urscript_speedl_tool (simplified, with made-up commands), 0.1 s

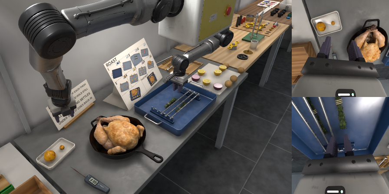R 185 786 1142, 0 100 0, -76 0 65, 20. L -344 645 747, -18 95 25, 82 0 58, 50. Base. Camera 875, 0 60 80, 100 0 0

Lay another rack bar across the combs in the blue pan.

right: speedl(in_tool([-0.206, 0.130, -0.011, 0.00, 0.00, 0.00]), a=5)
right: rq_move(201)
left: speedl(in_tool([0.000, 0.000, 0.000, 0.00, 0.00, 0.00]), a=5)
left: rq_move(120)
set_base([0.000, 0.000, 0.00])
